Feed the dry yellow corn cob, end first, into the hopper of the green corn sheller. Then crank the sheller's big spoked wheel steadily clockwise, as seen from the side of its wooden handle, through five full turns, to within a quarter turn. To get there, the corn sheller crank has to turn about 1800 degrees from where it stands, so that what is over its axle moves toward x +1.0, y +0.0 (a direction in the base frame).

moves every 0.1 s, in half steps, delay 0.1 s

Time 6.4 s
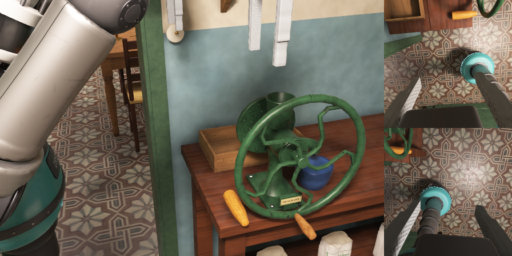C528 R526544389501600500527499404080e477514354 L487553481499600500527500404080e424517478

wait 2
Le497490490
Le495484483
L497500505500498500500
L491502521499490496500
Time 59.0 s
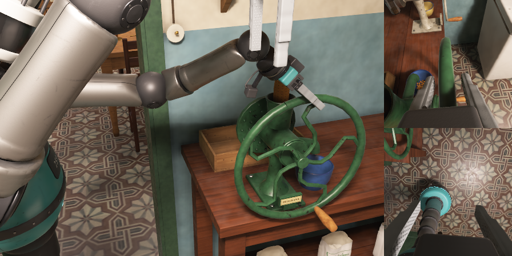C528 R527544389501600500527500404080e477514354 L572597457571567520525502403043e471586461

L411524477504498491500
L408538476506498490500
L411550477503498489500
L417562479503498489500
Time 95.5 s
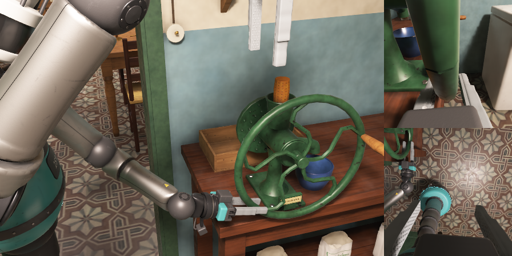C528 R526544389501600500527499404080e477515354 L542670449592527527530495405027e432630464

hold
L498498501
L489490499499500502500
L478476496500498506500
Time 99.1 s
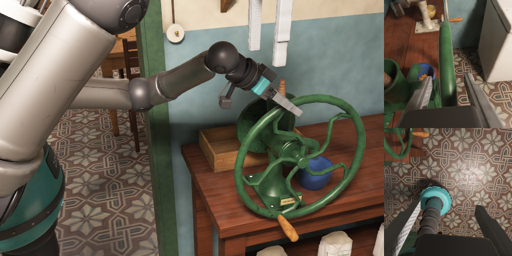C528 R526544389501600500527500404080e477514354 L559599454575563522526503403046e462593471

L417566477503498489500
L424576482503496489500
L435586483503496489500
L446590486503498489500e433550512
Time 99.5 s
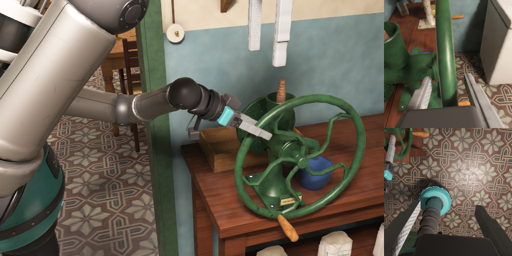C528 R526544389501600500527500404080e477514354 L538613449580554525528502404046e449606477

L460598490503498487500e435546506
L471602493503498487500e439546496
L484604496500498485500e447544488
L498604501500498485500e457540481
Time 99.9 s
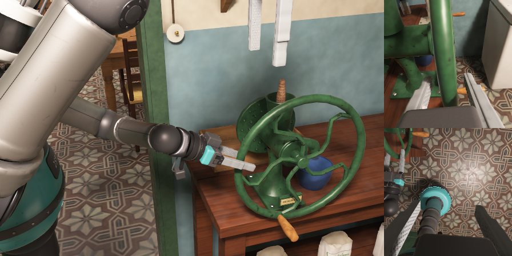C528 R526544389501600500527500404080e477514354 L531632446584547526529501404046e435617479

L512604505502498485500e470536473
L524600506502498483500e484534465
L536594509502500483500
L544586511502502485490
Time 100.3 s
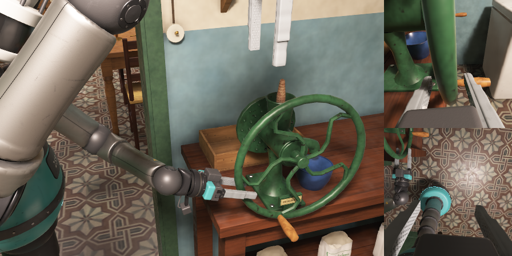C528 R526544389501600500527499404080e477514354 L534657447589535528531498405046e428625473

L542566511501502487500
L536546509499500490500
L521522507
hold
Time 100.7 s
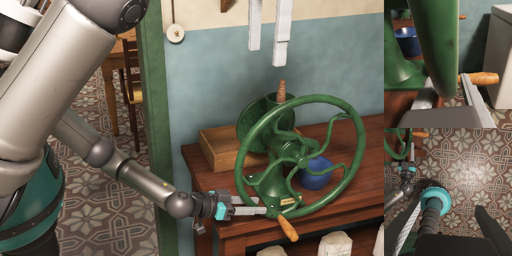C528 R526544389501600500526499404080e477514354 L541669449592527527530496405036e431630464

hold
L501498502500500500464
hold
hold
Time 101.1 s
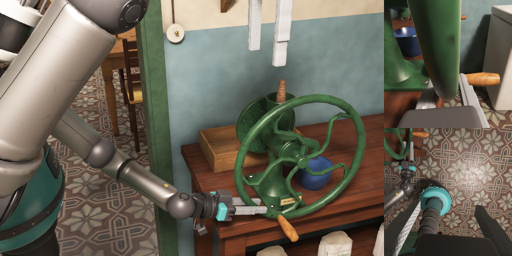C528 R526544389501600500526499404080e477514354 L542670449592527527530495405023e431630463

hold
L498498501
L489488499503496503500
L479476498502496506500
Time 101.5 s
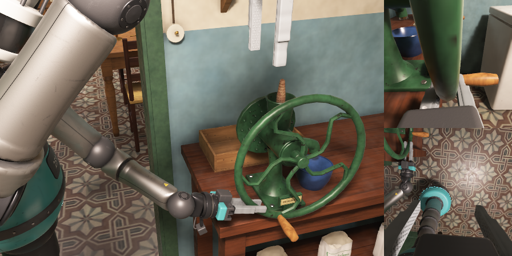C528 R526544389501600500526500404080e477514354 L542670449593527526528494404020e431630464

L467456495502496508500e487488527
L461440492503496510500e486484533
L461422492503496512500e491480536
L465408493503496512500e501476533
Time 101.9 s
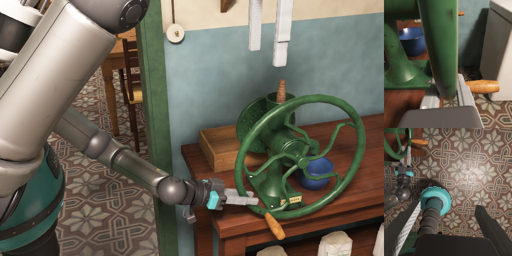C528 R526544389501600500526500404080e477514354 L536662447590534526529496404020e428627470

L476396496503498512500e514470529
L487394499504498513500e529468523
L501394502502498514500e544464515
L512394505502500514500e555460510
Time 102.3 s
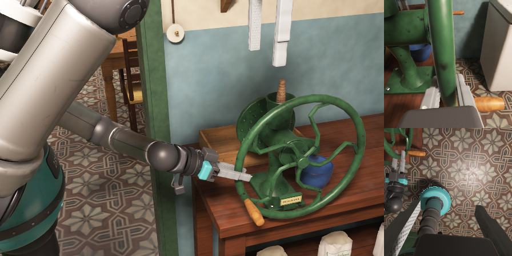C528 R526544389501600500527500404080e477514354 L530639446586545526529499404020e430620477

L527394509501500512500e563456503
L539398512501502512500e570452497
L552404515501502512500e573446492
L563412518501502510500e571442487
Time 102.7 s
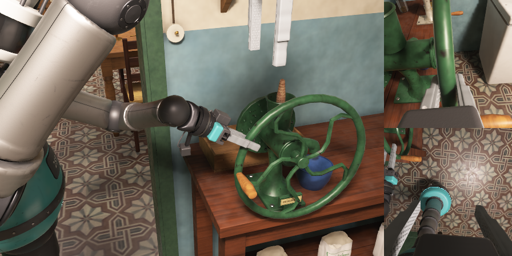C528 R526544389501600500526500404080e477514354 L536617448580555524528501404020e442611479

L572422521501502510500
L579434522499502511500
L586446524499502511500
L592456524498502509500
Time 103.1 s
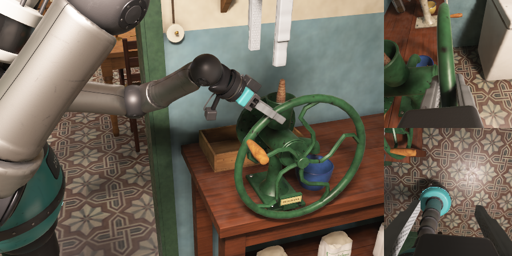C528 R526544389501600500526499404080e477515354 L552602452575563522526502404020e457598474

L590470525500502506500
L581480521499502504500
L563488516501502502500
L542492511500502500500
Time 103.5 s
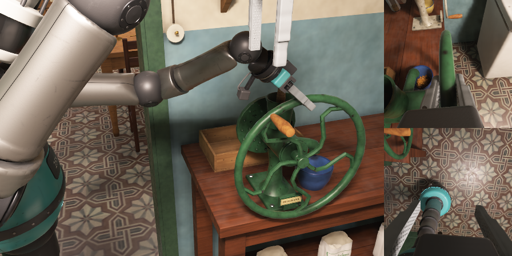C528 R526544389501600500527499404080e477515354 L570598457570569520526501403020e469586465

L522492506
L509492502
hold
hold
L498488499501500498526
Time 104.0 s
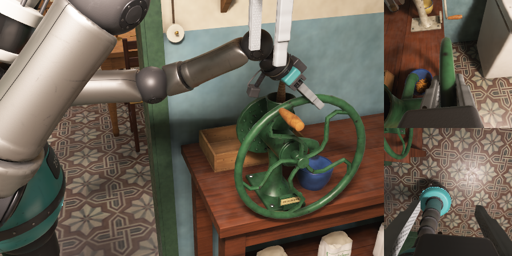C528 R526544389501600500527499404080e477515354 L574598458570569519525501403020e472582461

L491482496503500495500
L480464495
L472456495
L458442489501500498500
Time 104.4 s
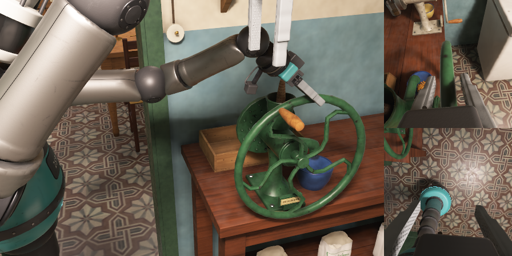C528 R526544389501600500527500404080e477515354 L573594457571567520525502403036e471582462

L435446483503500495500e479500537
L415478478502500493500
L404514475502498493500
L402542475502498493500
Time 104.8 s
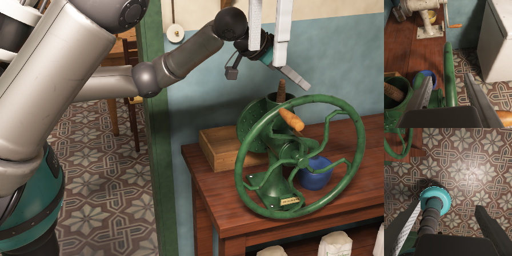C528 R526544389501600500527499404080e477514354 L559583454574564521525502403046e467582469

L404552475502498493500
L408562476502498493500
L417570477504498491500
L433584481502496491500e440558523
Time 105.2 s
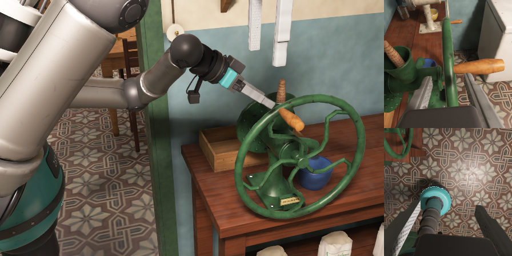C528 R526544389501600500527500404080e477514354 L538592448578559523526503404046e456596477

L449598487502496491500
L474606495502498491500
L496610499502498491500
L511610503502498491500
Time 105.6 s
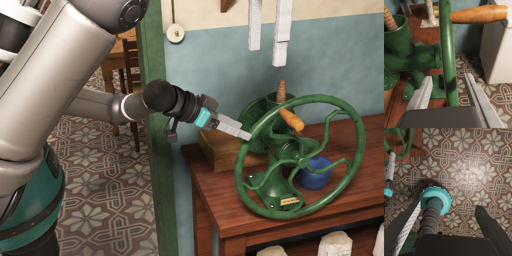C528 R526544389501600500526500404080e477514354 L527609446581553525528502404046e443608481

L518610503503498489500e459538493
L514610505503498487500
L507608504502500485500
L511606503500500484500
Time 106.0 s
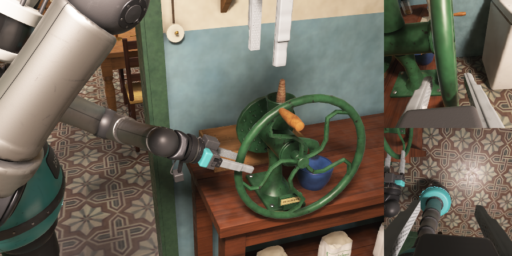C528 R526544389501600500526500404080e477514354 L530636446585545528530501405046e433617479

L522604504500500484500
L536598509502500483500e500532461
L545590512502500483490e514526455
L545570512500500485500e521520457
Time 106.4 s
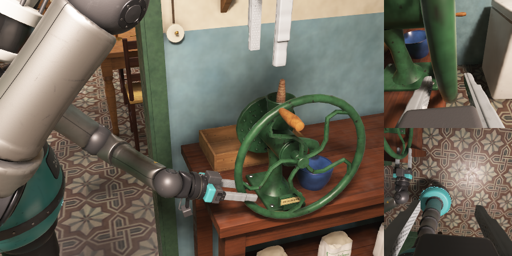C528 R526544389501600500526499404080e477514354 L534659447590534528530497405046e428626472

L538548508499500490500
L522522506
hold
L501498502500500500500
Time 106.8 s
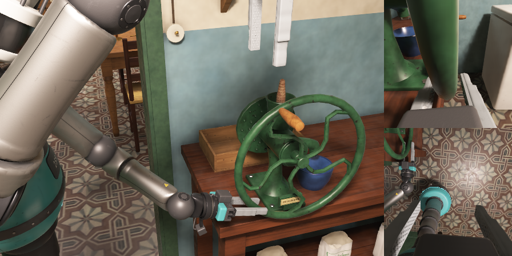C528 R526544389501600500527500404080e477514354 L542670449592527527530495405036e432629464

L500498500500500500464
hold
hold
hold
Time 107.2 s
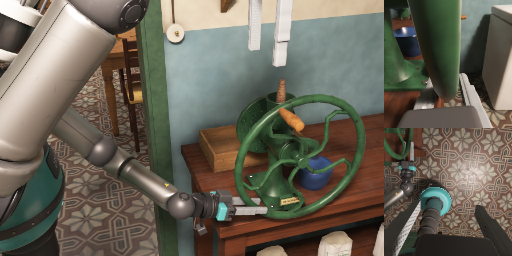C528 R526544389501600500526499404080e477514354 L542670449592527527530495405027e432629464

L501500502
hold
L498498501
L489488499501498504500
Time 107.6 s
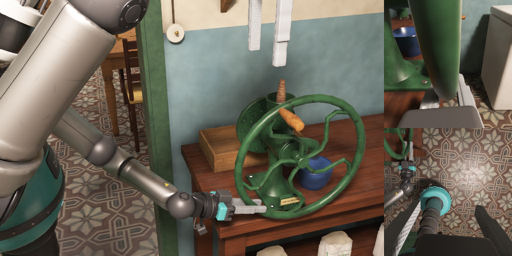C528 R526544389501600500527499404080e477514354 L542670449592527527529495404020e432629464

L480476495502498506500
L469458494502498506500
L463440494500496508500
L462422492501496510500e490478538
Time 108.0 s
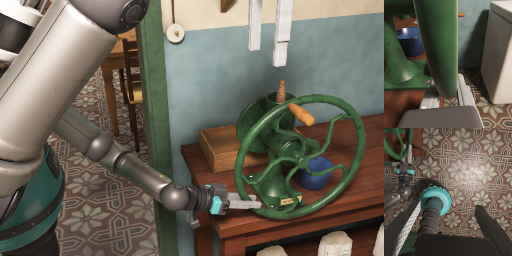C528 R526544389501600500527500404080e477514354 L537664448591532526529496404020e429628468

L467408493501498512500e502470539
L476398496500500515500e513466534
L489394499500500515500e528466526
L502394501501500512500e542462517
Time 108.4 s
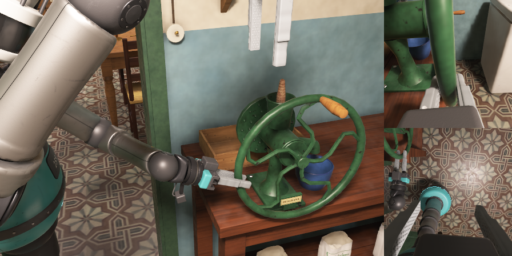C528 R526544389501600500527499404080e477514354 L530647446587541526530498405020e429622476

L516396506501500512500
L529396508499500513500
L541400512499502513500
L554408516499502513500
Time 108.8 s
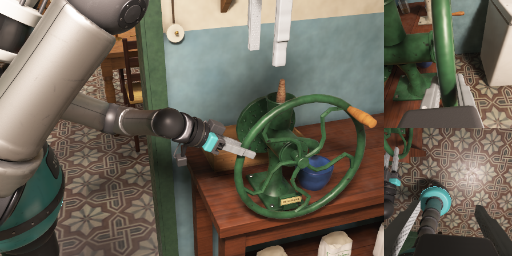C528 R526544389501600500527499404080e477514354 L533622447582552525528501404020e439613479

L565416517497502513500
L574426521497502511500e568436483
L581436523499502511500
L587450524499500511500
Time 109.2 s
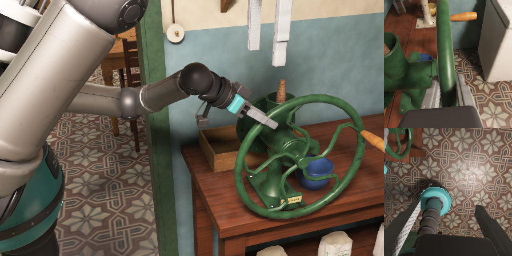C528 R526544389501600500526499404080e477514354 L548605451577560522526502404020e454601477

L592460524496500509500
L589474523496502509500
L581484521498502507500
L563494516
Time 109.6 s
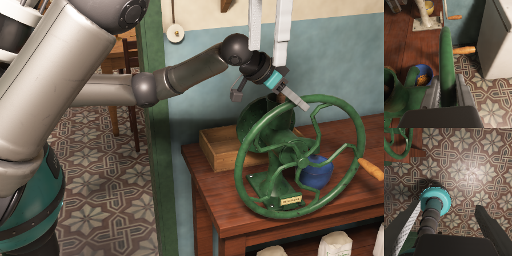C528 R526544389501600500527499404080e477514354 L567597456571567520525501403020e466588468

L542498511501500502500
L520498505
hold
L502498499
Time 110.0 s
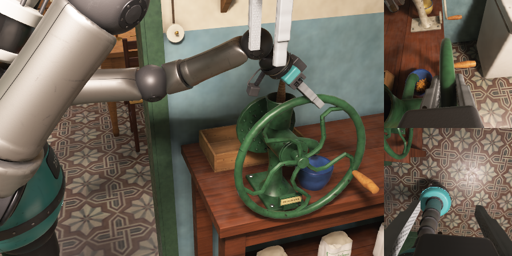C528 R526544389501600500526499404080e477514354 L574597458570569519525501403020e472581461

hold
L502498499501500498526
L499498498
L491500498
L472502495501500498500
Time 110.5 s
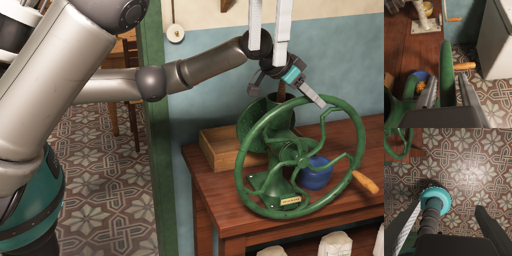C528 R526544389501600500526500404080e477514354 L574596458571568519525501403034e472581461

L449504489503500495500
L427512483504498493500
L411522477504498491500e448554552
L408536476503498489500
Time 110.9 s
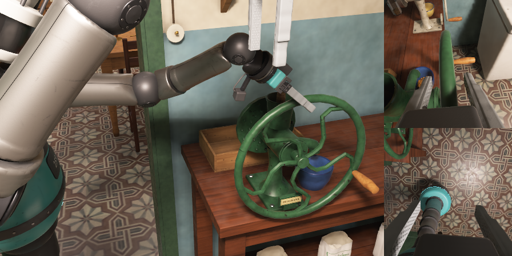C528 R526544389501600500527500404080e477514354 L564597455573565521525502403046e466589468

L411548477503498489500
L417560479503498489500
L424568482505496488500
L435578483503496489500
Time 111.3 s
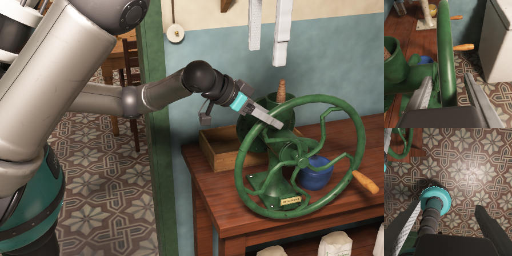C528 R526544389501600500527500404080e477515354 L545607450578558523527502404046e453601477

L448582485503498489490
L464570489502498491500e450536508
L478552494502498493500
L489528497501500496500
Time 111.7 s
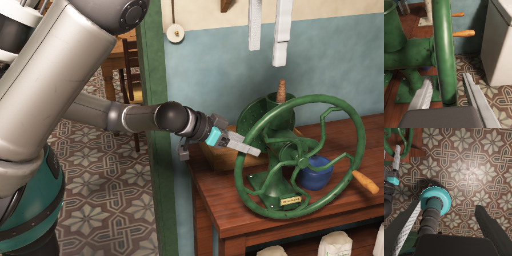C528 R526544389501600500527499404080e477515354 L533623447582551526529502404038e440612479

hold
hold
L502502499500500500464
hold
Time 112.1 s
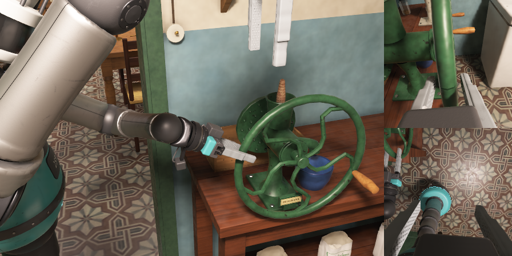C528 R526544389501600500527499404080e477514354 L532626447583549526529501404036e438614480

L500500500
hold
L500498500501500502500
L505488503
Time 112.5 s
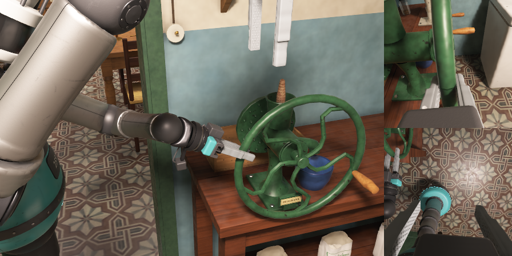C528 R526544389501600500527499404080e477514354 L532626447583549526529501404020e438614479

L509474504501500504500
L519454507502500506500
L527442509502500508500
L541432512500502508500
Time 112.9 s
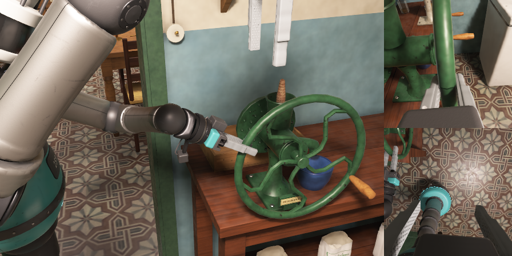C528 R526544389501600500526499404080e477514354 L534621447582552524528501404020e441611479

L552430515501502510500
L563432518501502510500
L572438520499502511500e559440482
L576448520499502511500
